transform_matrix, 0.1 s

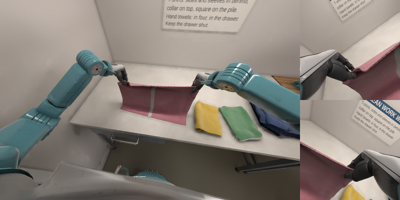R 545 -144 1030, 11 18 -98, 99 -1 11, 0, tips 13 38 125, 22 49 125, 3 49 126. L 544 232 1028, 10 -17 -98, -99 0 -10, 2, tips 13 -38 125, 22 -53 126, 1 -55 126. Base. Head 10 50. Camera 131 14 1395, 63 11 -77, 18 -98 0
right matrix: -0.012 0.994 0.113 0.545 0.984 -0.008 0.176 -0.144 0.176 0.113 -0.978 1.030; gripper: 0.000; thumb: 0.013 0.038 0.125; index: 0.022 0.049 0.125; middle: 0.003 0.049 0.126
left matrix: -0.020 -0.994 0.103 0.544 -0.985 0.001 -0.174 0.232 0.173 -0.105 -0.979 1.028; gripper: 0.002; thumb: 0.013 -0.038 0.125; index: 0.022 -0.053 0.126; middle: 0.001 -0.055 0.126
base: 0.000 0.000 0.000
head: 0.176 0.873

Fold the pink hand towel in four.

right matrix: -0.024 0.991 0.133 0.562 0.985 0.001 0.172 -0.146 0.170 0.135 -0.976 1.015; thumb: 0.021 0.078 0.104; index: 0.018 0.024 0.111; middle: 0.005 0.034 0.117
left matrix: -0.023 -0.992 0.123 0.562 -0.985 0.002 -0.170 0.233 0.168 -0.125 -0.978 1.014; gripper: 0.000; thumb: 0.020 -0.079 0.104; index: 0.018 -0.026 0.112; middle: 0.005 -0.040 0.118
